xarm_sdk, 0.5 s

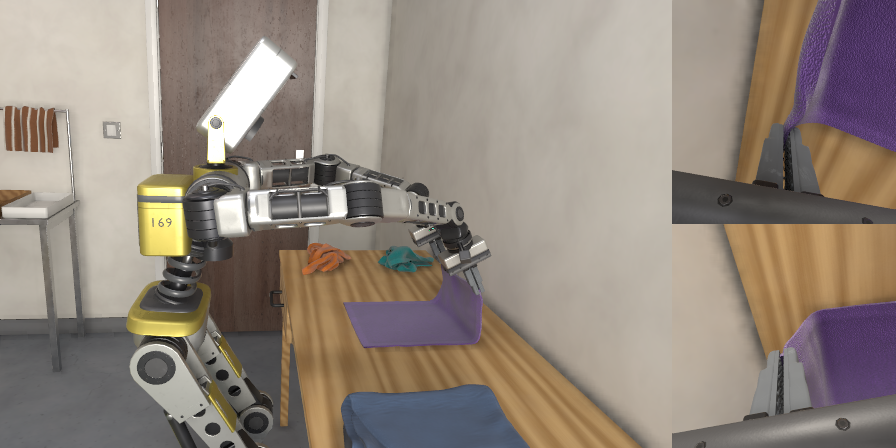R 682 -84 924, 47 2 -88, -88 -2 -47, 3. L 674 163 922, 47 1 -88, -88 -3 -47, 4. Base. Camera 167 -1209 1363, 13 96 -24, 99 -12 5
right.set_servo_cartesian([682.5, -83.7, 923.6, -152.0, 0.2, -88.5])
right.set_gripper_position(21)
left.set_servo_cartesian([673.8, 163.1, 921.8, -152.2, -0.1, -88.0])
left.set_gripper_position(31)
base.move(0.0, 0.0, 0.0)

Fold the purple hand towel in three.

right.set_servo_cartesian([669.4, -82.2, 888.4, -153.4, 0.1, -88.5])
right.set_gripper_position(9)
left.set_servo_cartesian([660.3, 164.2, 887.6, -153.4, 0.2, -88.1])
left.set_gripper_position(0)
base.move(-0.1, 0.0, 0.0)
